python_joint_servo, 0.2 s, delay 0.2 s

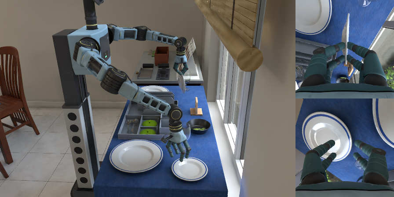R joints 70 50 -105 61 -98 53 63, 540 -428 814, 12 -12 -99, -70 69 -17, 45, tips 19 -31 132, 19 31 131, -19 31 131, -19 -31 131. L joints 78 49 -87 74 -96 82 40, 555 326 962, 0 1 -100, 97 26 0, 0, tips 19 10 127, 19 -5 126, -19 -5 126, -19 10 128. Torso joints 782. Base. Camera 523 -1453 1591, -11 90 -42, 99 10 -4
right.servo_j([1.219, 0.867, -1.829, 1.064, -1.703, 0.917, 1.102])
right.gripper.move(0.045)
right.move_thumb(0.019, -0.031, 0.132)
right.move_index(0.019, 0.031, 0.131)
right.move_middle(-0.019, 0.031, 0.131)
right.move_ring(-0.019, -0.031, 0.131)
left.servo_j([1.355, 0.860, -1.511, 1.288, -1.684, 1.430, 0.693])
left.gripper.move(0.000)
left.move_thumb(0.019, 0.010, 0.127)
left.move_index(0.019, -0.005, 0.126)
left.move_middle(-0.019, -0.005, 0.126)
left.move_ring(-0.019, 0.010, 0.128)
torso.move(0.782)
base.move(0.000, 0.000, 0.000)

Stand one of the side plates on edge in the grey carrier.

right.servo_j([1.146, 0.790, -1.818, 0.932, -1.672, 0.860, 1.051])
right.move_thumb(0.019, -0.030, 0.132)
right.move_index(0.019, 0.030, 0.131)
right.move_middle(-0.019, 0.030, 0.131)
right.move_ring(-0.019, -0.030, 0.131)
left.servo_j([1.444, 0.914, -1.482, 1.463, -1.653, 1.548, 0.487])
left.gripper.move(0.001)
left.move_thumb(0.019, -0.003, 0.121)
left.move_index(0.019, 0.008, 0.119)
left.move_middle(-0.019, 0.009, 0.118)
left.move_ring(-0.019, -0.013, 0.114)
